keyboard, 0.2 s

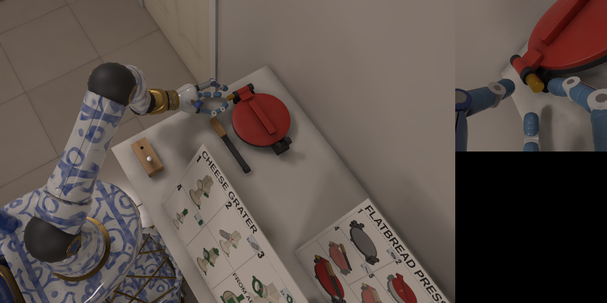R 12 1114 642, 90 33 29, -21 90 -38, 41, tips 0 -28 147, 25 14 147, -25 14 147. Base. Camera 1162, 3 92 38, 100 -3 0

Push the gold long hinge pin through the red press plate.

> a2 r1 w7 x1 index -1 -1 -1
